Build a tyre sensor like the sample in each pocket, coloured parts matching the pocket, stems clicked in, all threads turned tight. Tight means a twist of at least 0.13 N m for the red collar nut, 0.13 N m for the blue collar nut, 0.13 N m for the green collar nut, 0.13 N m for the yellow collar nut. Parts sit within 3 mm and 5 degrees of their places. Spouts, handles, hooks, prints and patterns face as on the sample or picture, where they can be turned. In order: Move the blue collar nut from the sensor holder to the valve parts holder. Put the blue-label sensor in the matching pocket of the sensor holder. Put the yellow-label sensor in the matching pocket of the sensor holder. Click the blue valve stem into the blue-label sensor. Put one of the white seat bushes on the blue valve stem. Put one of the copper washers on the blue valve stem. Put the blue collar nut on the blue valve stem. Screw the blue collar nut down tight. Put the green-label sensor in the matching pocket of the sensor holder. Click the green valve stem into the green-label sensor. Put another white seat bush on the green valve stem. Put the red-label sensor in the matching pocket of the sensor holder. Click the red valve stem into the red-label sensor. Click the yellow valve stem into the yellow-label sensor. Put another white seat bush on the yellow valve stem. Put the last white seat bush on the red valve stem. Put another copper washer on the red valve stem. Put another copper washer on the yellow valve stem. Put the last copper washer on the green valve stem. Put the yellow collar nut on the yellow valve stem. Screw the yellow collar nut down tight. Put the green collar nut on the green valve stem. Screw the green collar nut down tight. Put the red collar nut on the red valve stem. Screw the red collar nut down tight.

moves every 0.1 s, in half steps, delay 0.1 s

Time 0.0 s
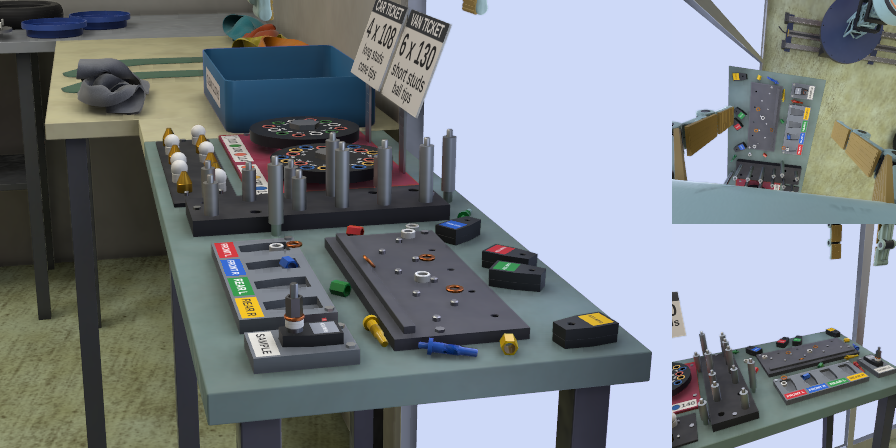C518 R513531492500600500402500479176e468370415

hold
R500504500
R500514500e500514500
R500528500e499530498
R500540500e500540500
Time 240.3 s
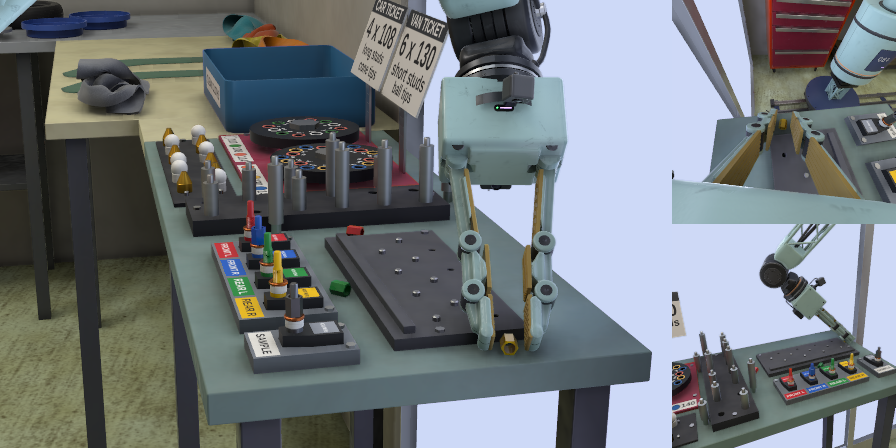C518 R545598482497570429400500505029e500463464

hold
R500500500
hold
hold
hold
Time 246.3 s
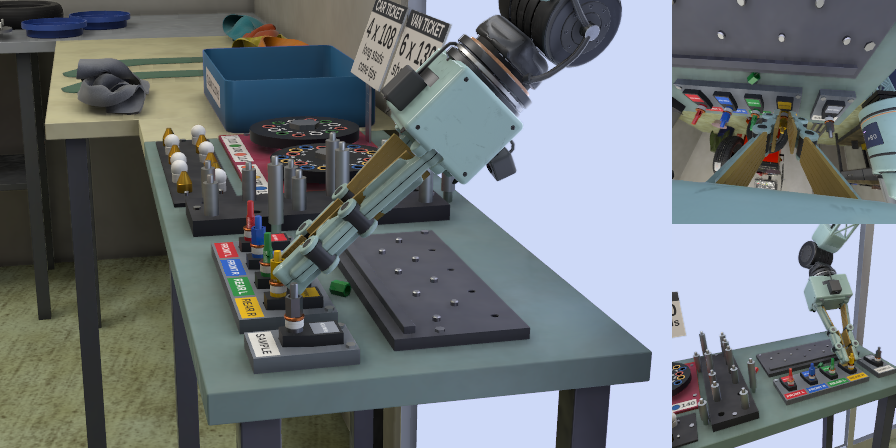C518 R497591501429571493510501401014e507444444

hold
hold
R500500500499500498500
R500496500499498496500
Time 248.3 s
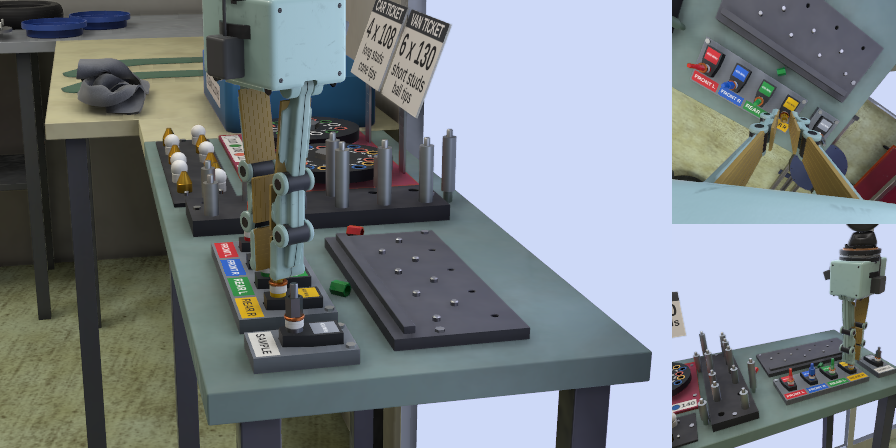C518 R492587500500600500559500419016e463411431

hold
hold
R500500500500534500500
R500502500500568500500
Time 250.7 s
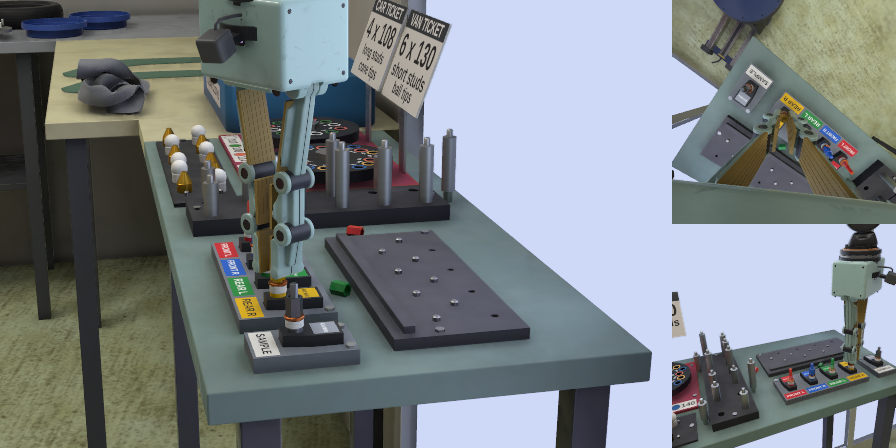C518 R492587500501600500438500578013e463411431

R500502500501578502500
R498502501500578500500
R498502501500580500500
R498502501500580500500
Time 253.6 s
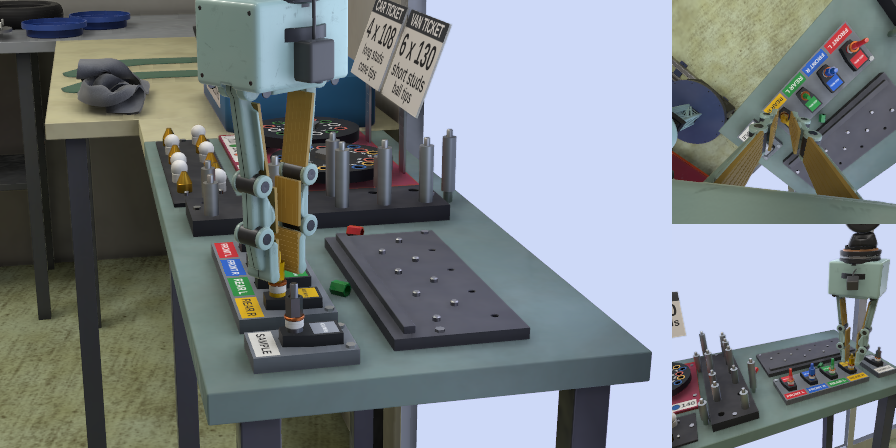C518 R492587500500600500555500584023e463412431

R500500500500422500500
R500500500500420500500
R500500500500420500500
R500500500500422500500
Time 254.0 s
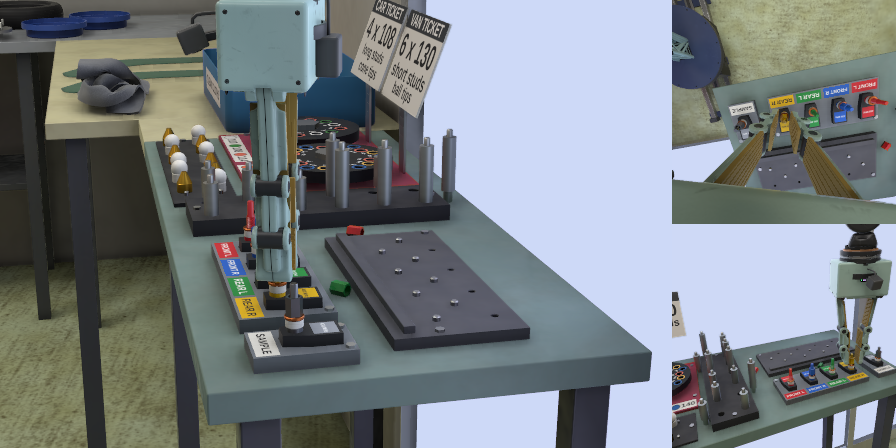C518 R492587500500600500496500600023e463412431

R500498500500422500500
R500498500500420500500
R500500500500420500500
R500502500500420500500
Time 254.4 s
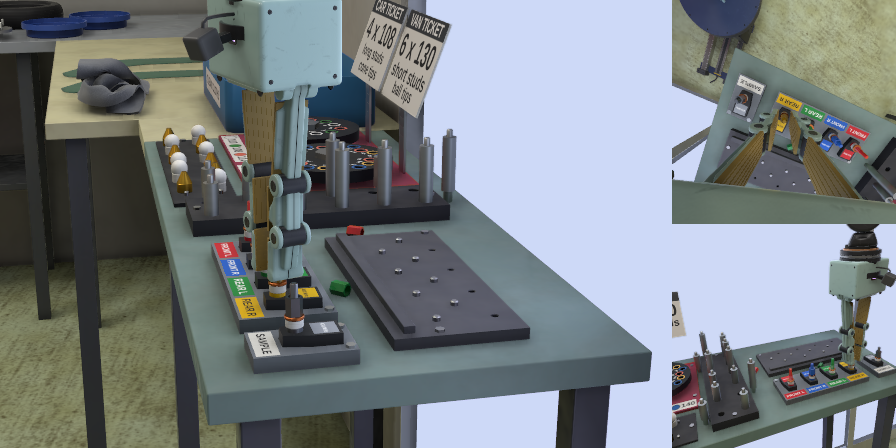C518 R492587500500600500446500584023e463411431

R500500500500420500500
R500500500500422500500
R500500500500422500500
R500500500500420500500
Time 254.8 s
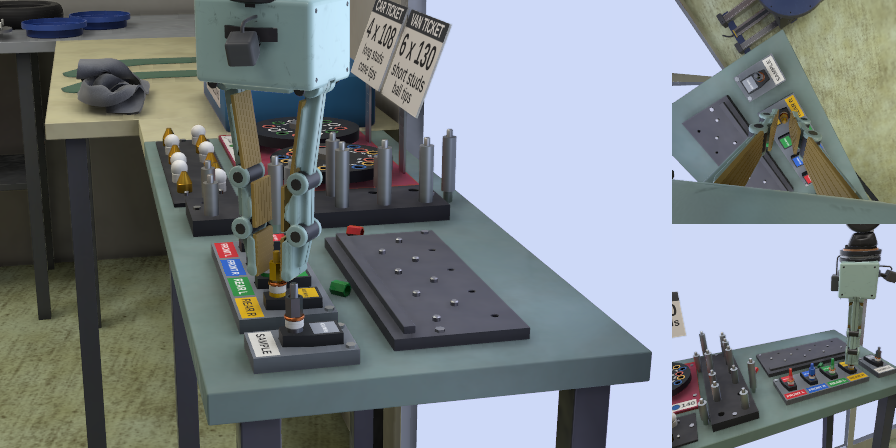C518 R492587500500600500404500530023e463411431

R500498500500420500500
R500500500500422500500
R500500500500422500500
R500500500500420500500
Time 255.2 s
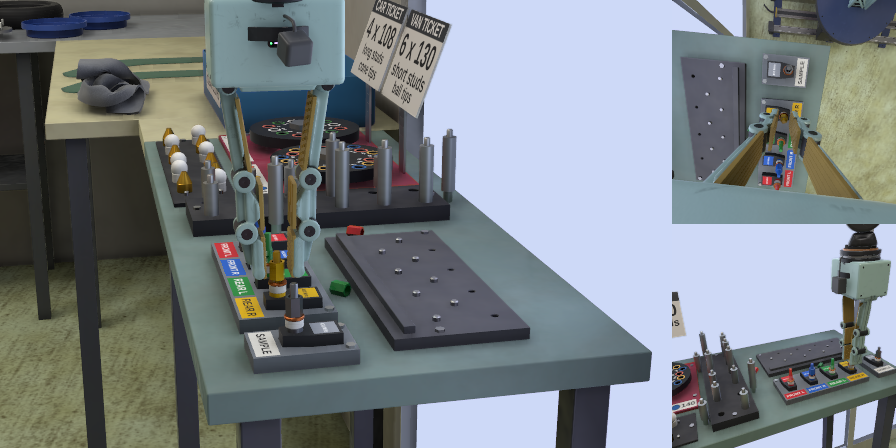C518 R492587500500600500405500469023e463411431

R500500500500420500500
R500500500500422500500
R500500500500422500500
R500500500500420500500
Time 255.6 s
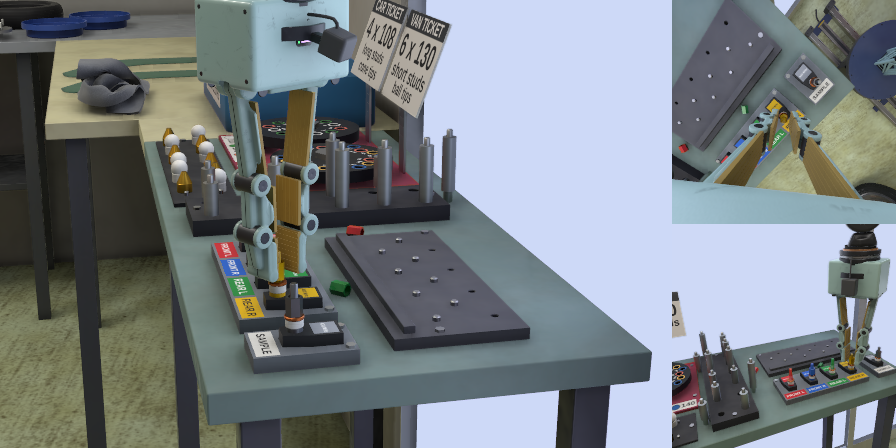C518 R492587500500600500434500425023e463411431

R500500500500420500500
R500500500500420500500
R500498500500420500500
R500500500500422500500
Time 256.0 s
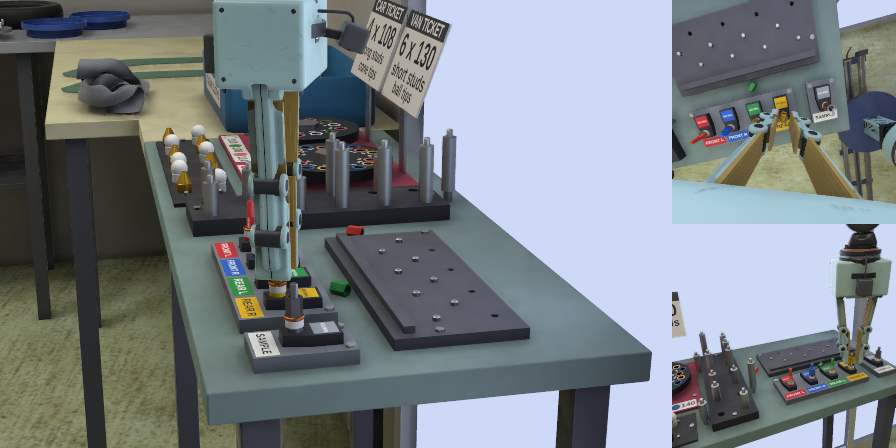C518 R492587500500600500499500400023e463411431

R500500500500426500487
R500500500500452500500
R500500500500480500500
hold
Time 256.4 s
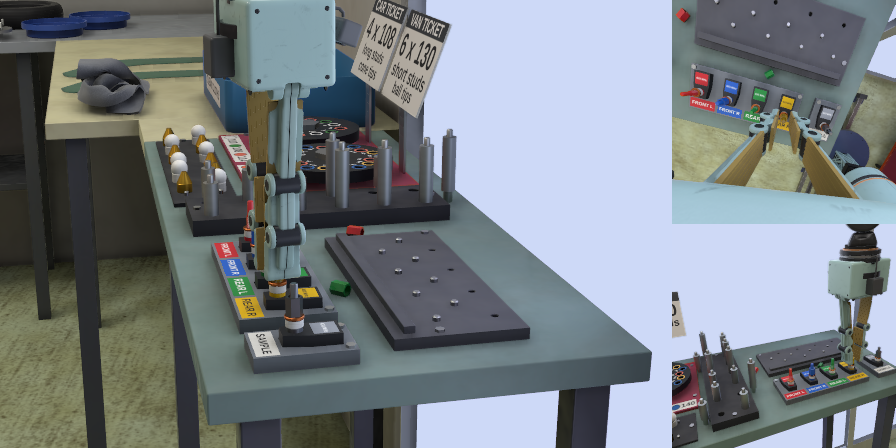C518 R492587500500600500536500407013e463411431

hold
hold
hold
R500500500500534500500
R500500500500570500500
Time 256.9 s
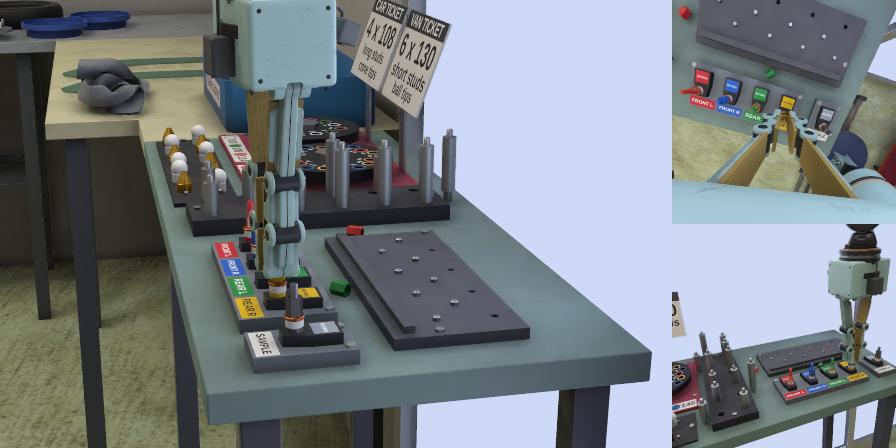C518 R492587500500600500536500407013e463411431

R500500500500580500500
R500500500500578500500
R500500500500578500500
R500500500500580500500
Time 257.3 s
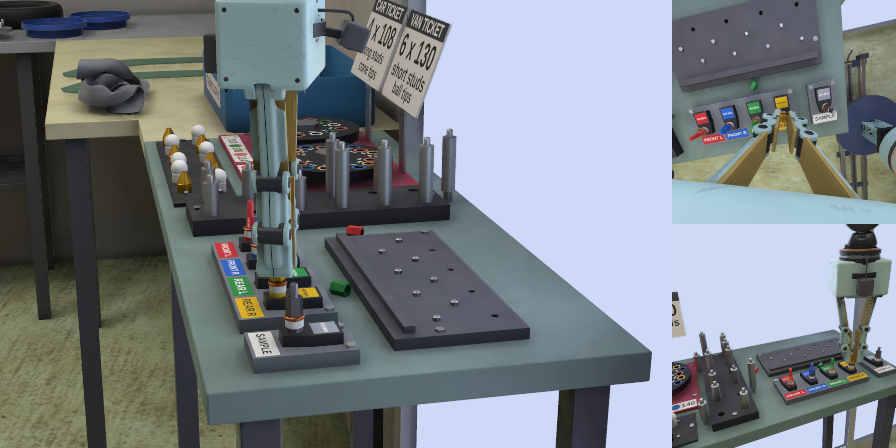C518 R492587500500600500472500404013e463411431

R500500500500580500500
R500500500500580500500
R500500500500580500500
R500500500500580500500
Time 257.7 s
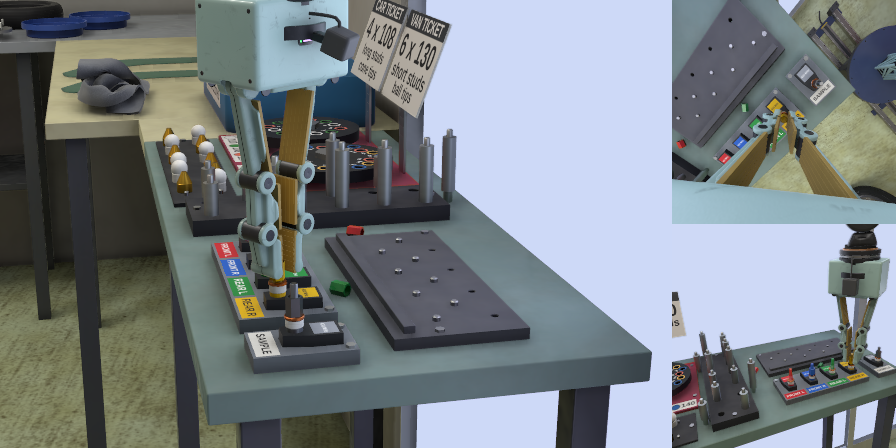C518 R492587500500600500421500438013e463411431

R500502500500580500500
R500502500500578500500
R500502500500578500500
R500502500500580500500
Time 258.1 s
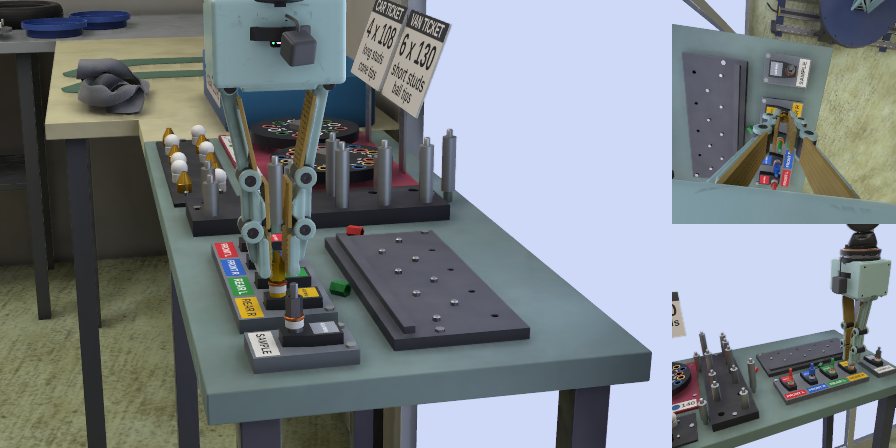C518 R492587500500600500400500495013e463411431

R500502500500580500500
R500502500500580500500
R500502500500578500500
R500502500500578500500
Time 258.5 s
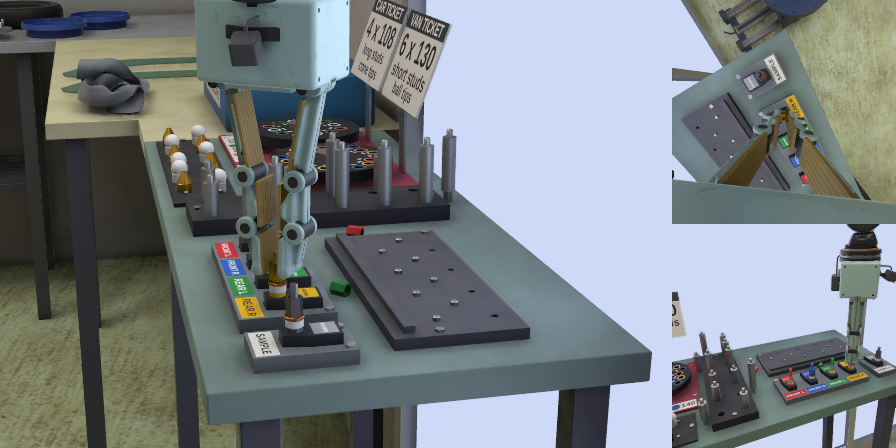C518 R492587500500600500416500554013e463411430

R500502500500580500500
R500502500500580500500
R500502500498580501500
R500502500498580501500
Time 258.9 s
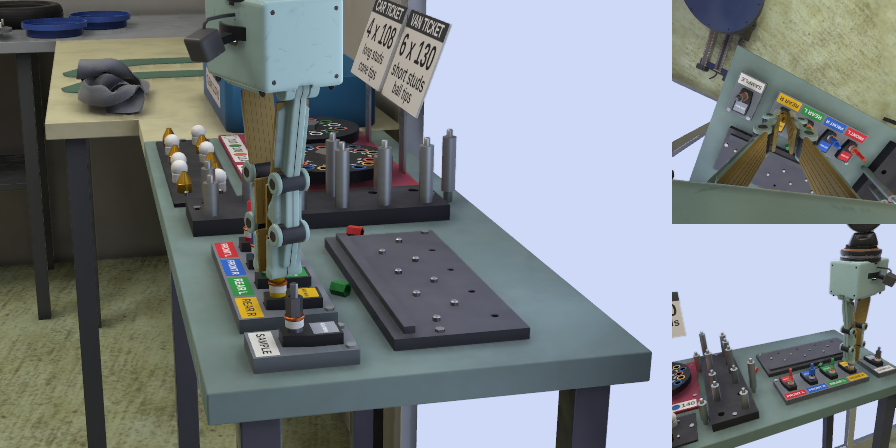C518 R492587500500600501455500590013e463411430

R500502500500578500500
R499502498500578500500
R499502498500580500500
R500502500500580500500
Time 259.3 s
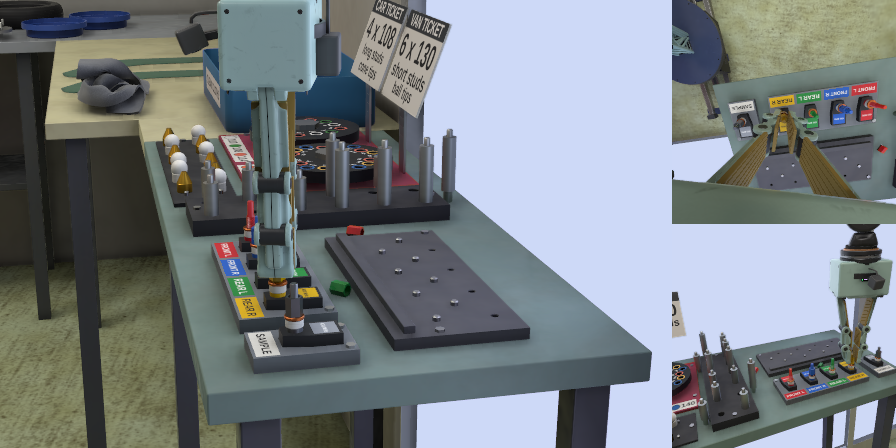C518 R492587500500600500523500597013e463411430

R500502500500580500500
R500502500498580501500
R500502500498580501500
R500502500500580500500
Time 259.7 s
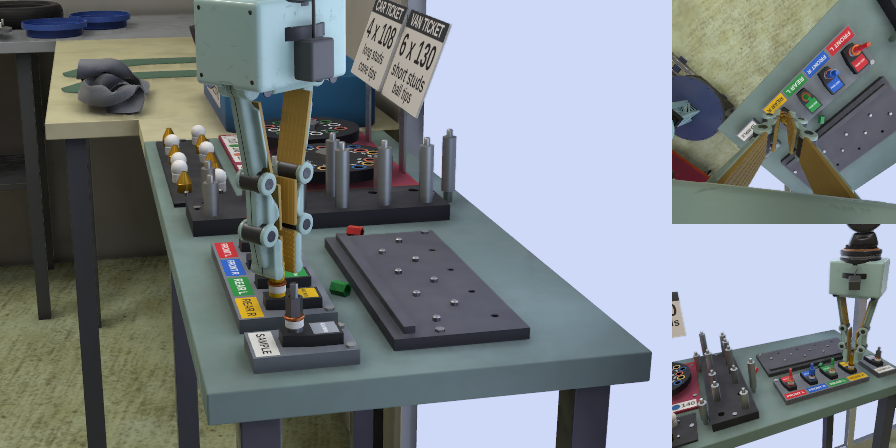C518 R492587500500600500570500571013e463411431

R500502500502578499500
R500502500500578500500
R500502500501580502500
R500502500500574500510
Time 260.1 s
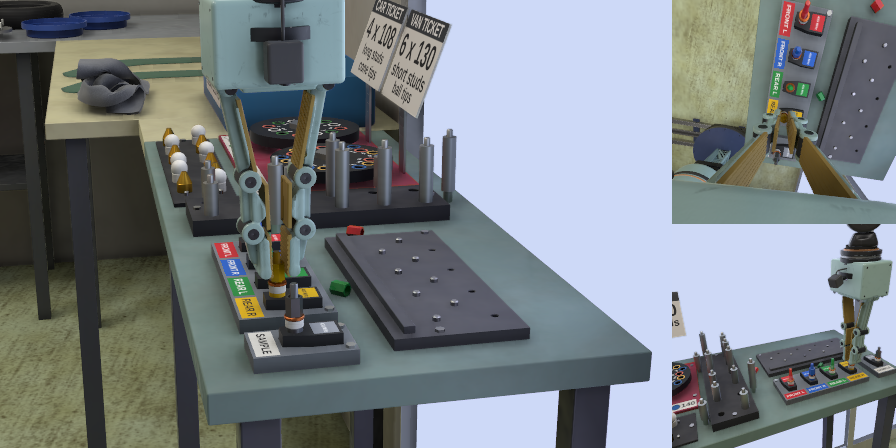C518 R492587500500600500599500510013e463411431

R500502500500548500500
R500502500500520500500
hold
hold
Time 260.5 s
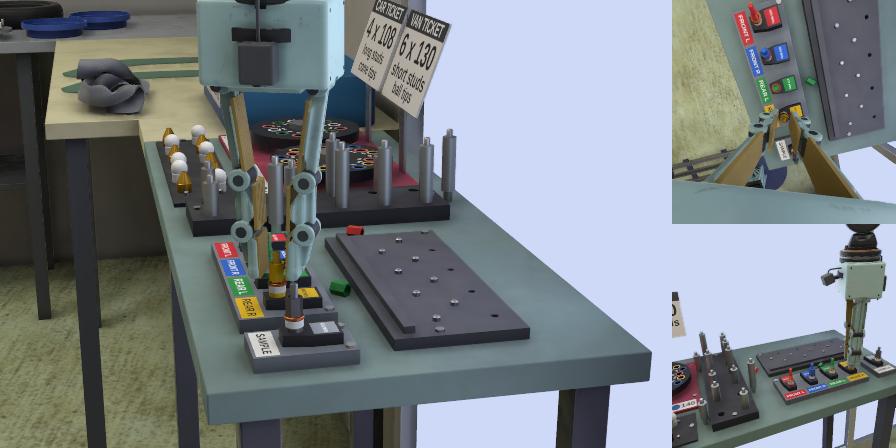C518 R492587500500600500598500479023e463412431

hold
R501500502500500500500
hold
R500500500
hold
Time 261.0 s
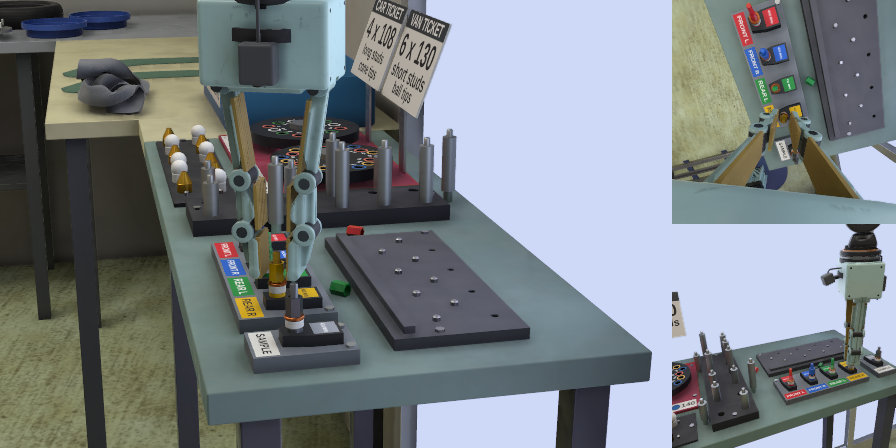C518 R492587500500600500598500480023e463412431

R500500500500494500500
R500500500500466500500
R500500500500436500500
R500500500500422500500
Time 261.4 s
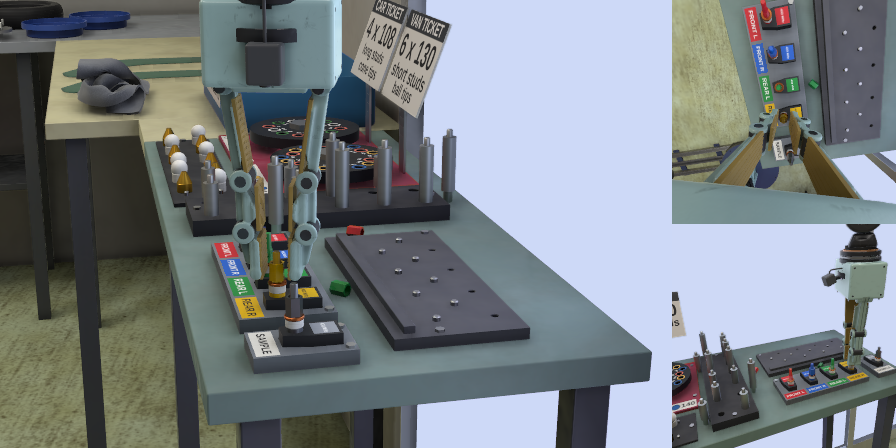C518 R492587500500600500600500505023e463412431

R500500500500420500500
R500500500500420500500
R500500500500420500500
R500500500500420500500
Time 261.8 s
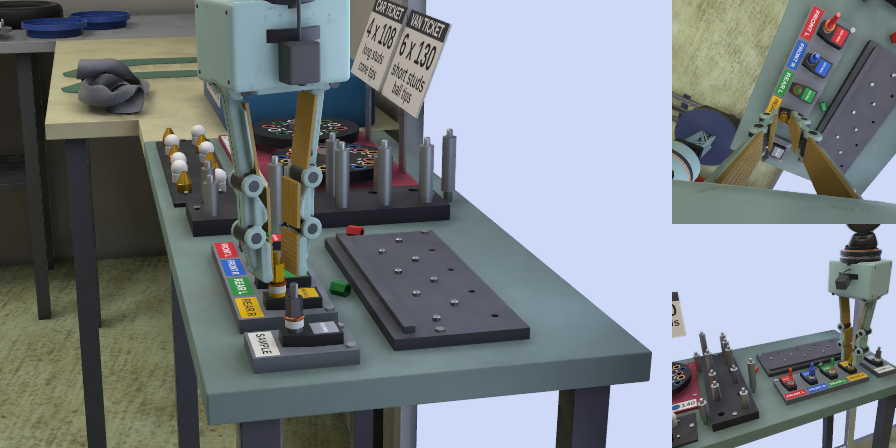C518 R492587500500600500578500563023e463411431

R500498500500420500500
R500498500500422500500
R500500500500422500500
R500502500500420500500
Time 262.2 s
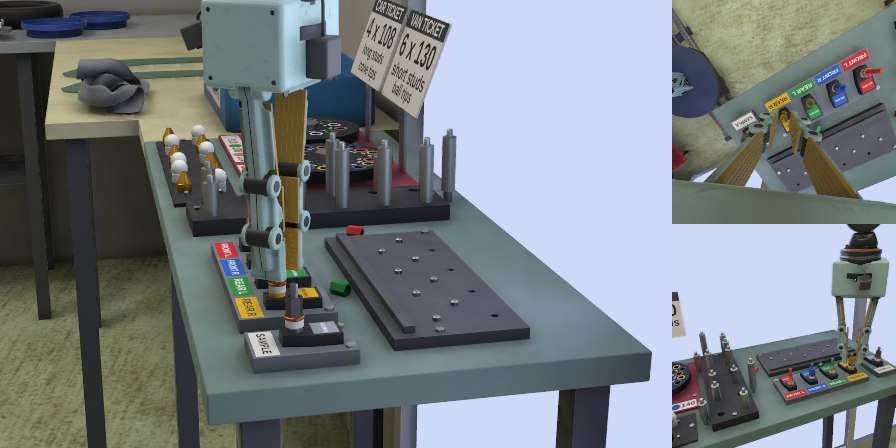C518 R492587500500600500535500594023e463411431

R500500500500420500500
R500500500500422500500
R500500500500422500500
R500500500500420500500
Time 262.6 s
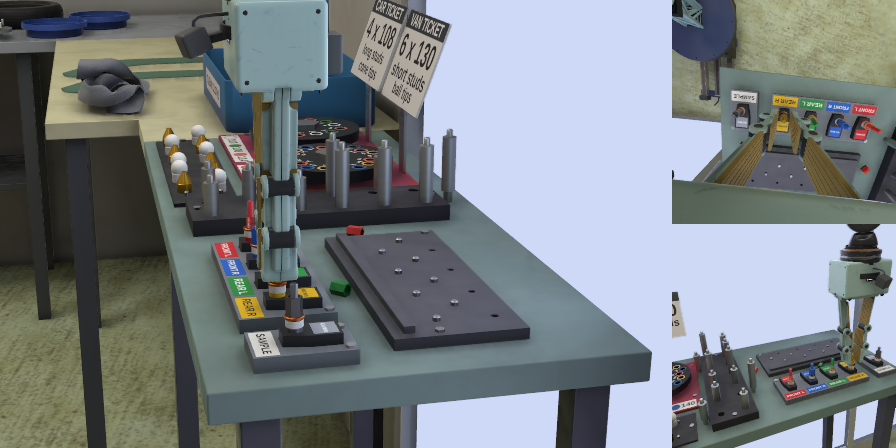C518 R492587500500600500474500597023e463411431

R500498500500420500500
R500500500500420500500
R500500500499422498500
R500500500499422498500
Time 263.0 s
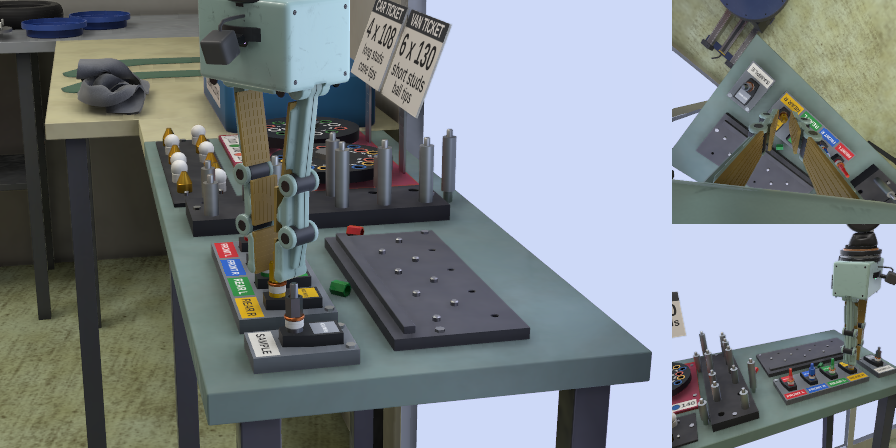C518 R492587500500600500423500564023e463411431

R500500500500420500500
R500500500500420500500
R500500500500420500500
R500500500500420500500
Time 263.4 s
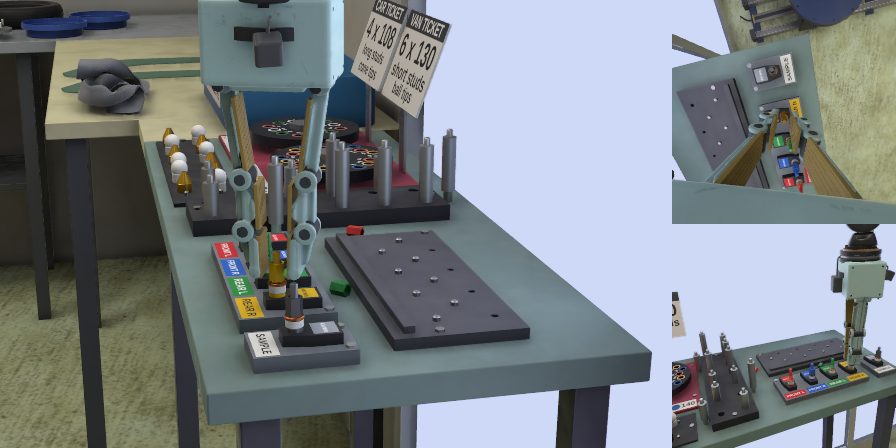C518 R492587500500600500400500499023e463411431

R500500500500422500500
R500500500500422500500
R500500500500420500500
R500500500500420500500
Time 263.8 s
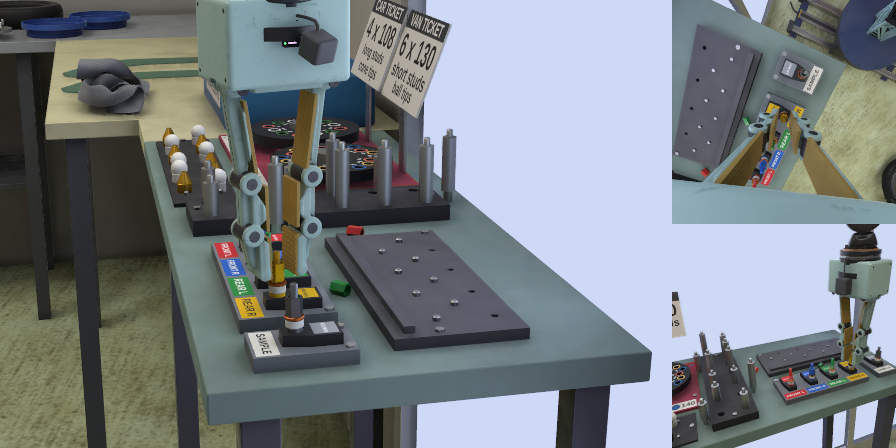C518 R492587500500600500419500441023e463411431

R500500500500422500500
R500498500500422500500
R500500500500420500500
R500500500500420500500
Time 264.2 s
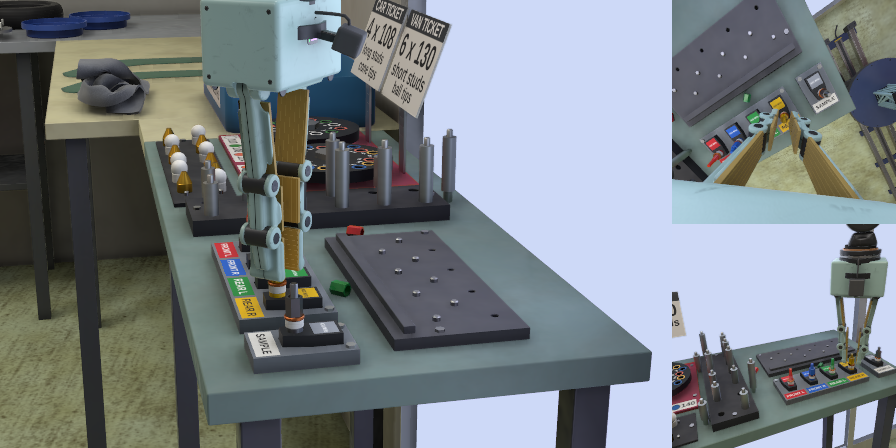C518 R492587500500600500468500405023e463411431

R500500500500420500500
R500500500500420500500
R500500500500426500487
R500500500500454500500
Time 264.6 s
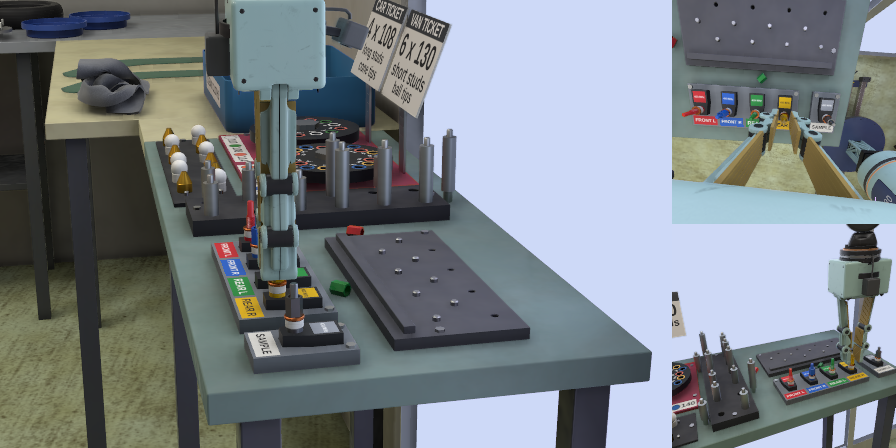C518 R492587500500600500521500402023e463411431

R500498500500480500500
R500500500
hold
hold
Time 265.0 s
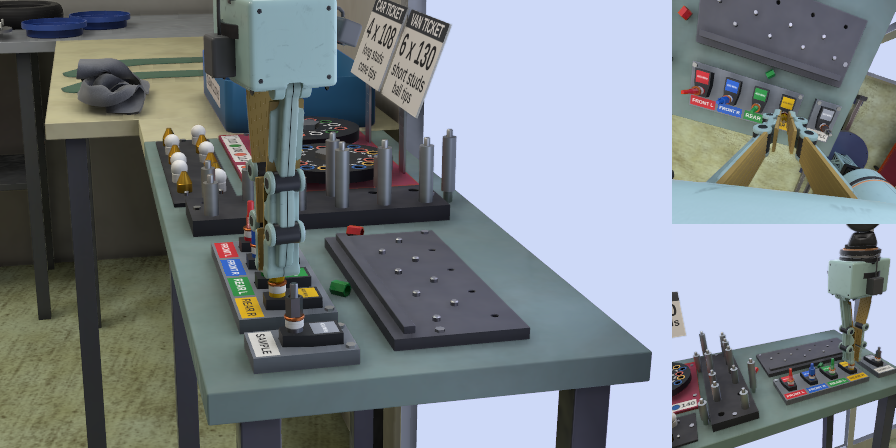C518 R492587500500600500536500407013e463411431

R500500500500500500497
R500500500500500500497
R500500500500500500497
R500500500500500500497
R500500500500502500506
hold
R500500500500500500500
R500500500500504500500
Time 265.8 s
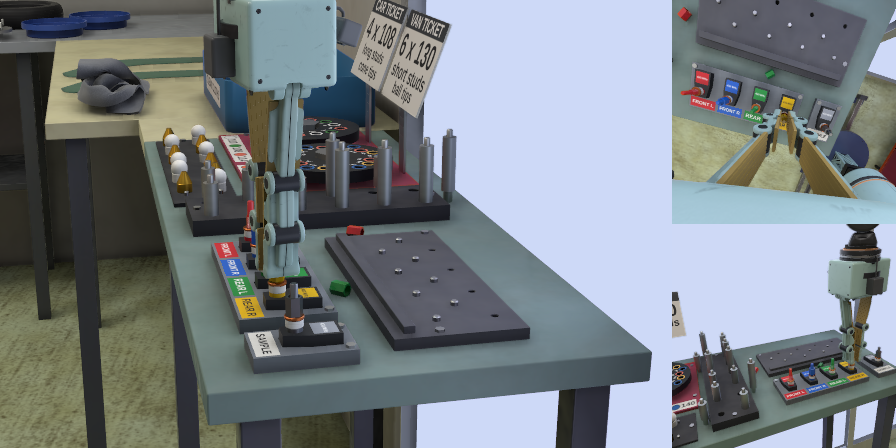C518 R492587500500600500535500406013e463411431

R500500500500534500500
R500500500500564500500
R500500500500578500500
R500500500500580500500
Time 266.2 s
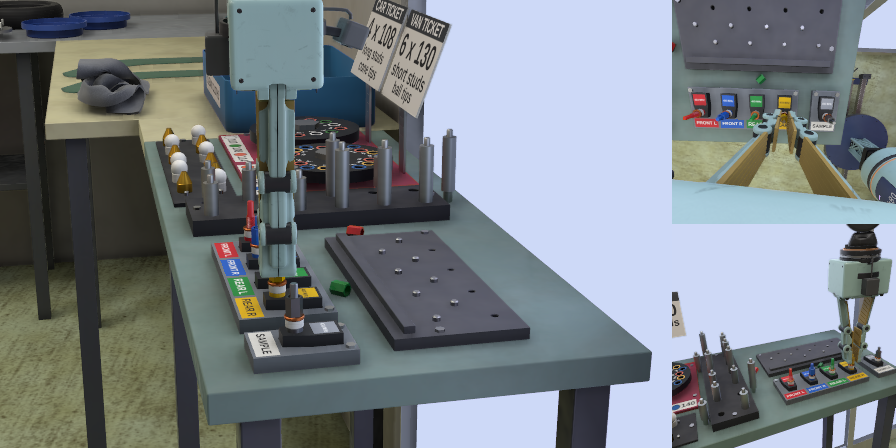C518 R492587500500600500495500400013e463411431

R500500500500580500500
R500500500500578500500
R500500500500578500500
R500500500500580500500
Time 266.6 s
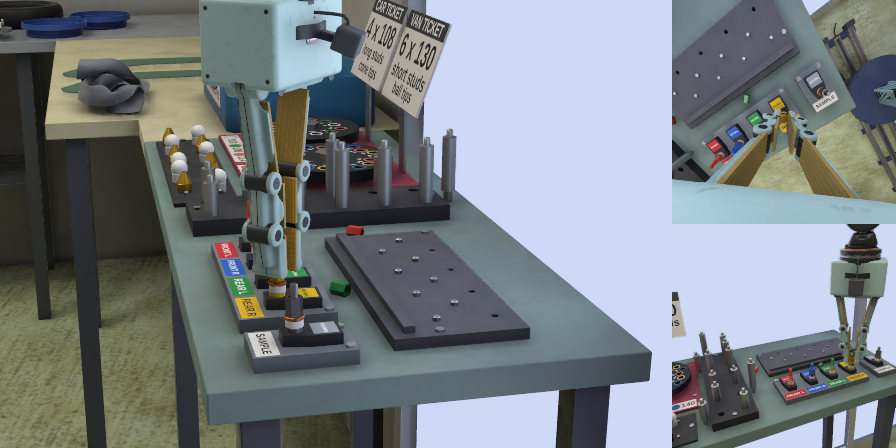C518 R492587500500600500438500422013e463411431

R500500500500580500500
R500502500500580500500
R500502500500578500500
R500502500500578500500
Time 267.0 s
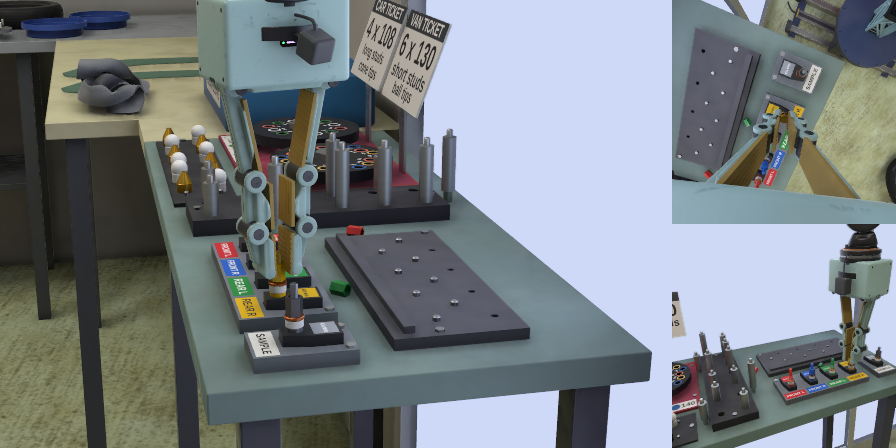C518 R492587500500600500404500472013e463411431

R500502500500580500500
R500502500500580500500
R500502500500580500500
R500502500500580500500
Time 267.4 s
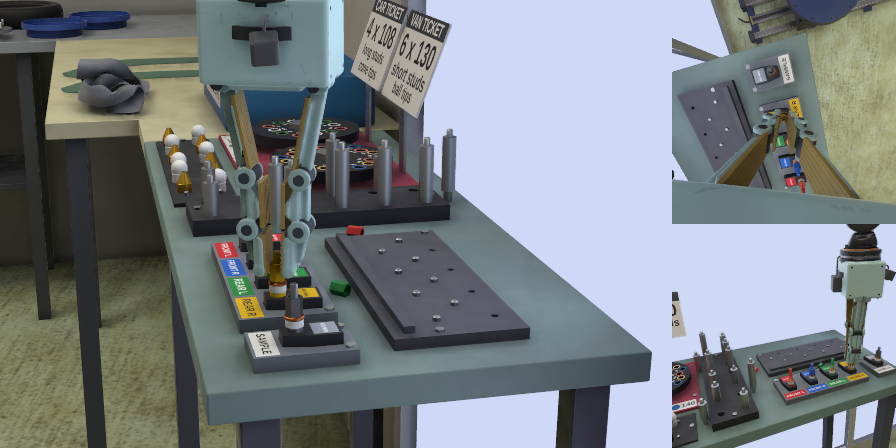C518 R492587500500600500406500533013e462411431

R500502500500578500500
R500502500500578500500
R500502500500580500500
R500502500500580500500
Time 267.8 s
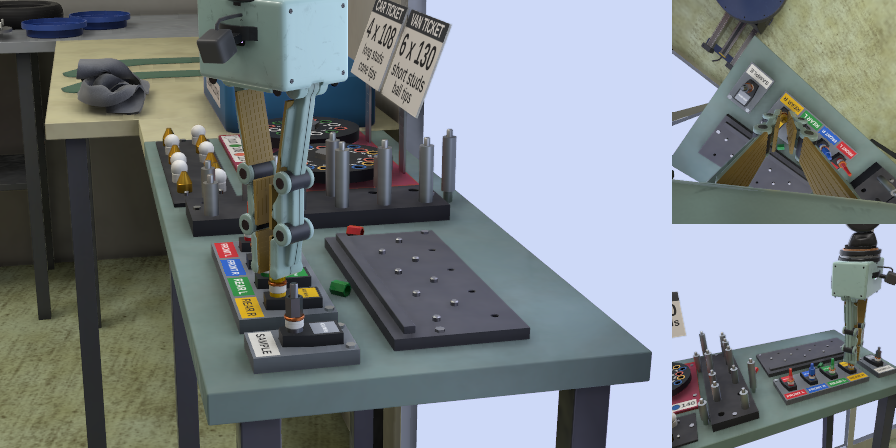C518 R492587500500600500436500577013e463411431

R502502499500578500500
R502502499500580500500
R500502500500580500500
R500502500500578500500
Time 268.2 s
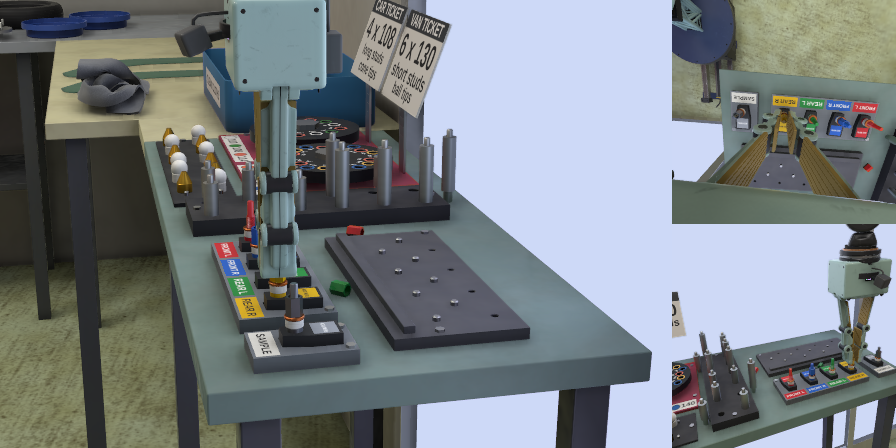C518 R492587500500600500500500600013e463411431

R500502500500578500500
R500502500500580500500
R500502500500580500500
R500502500502580499500
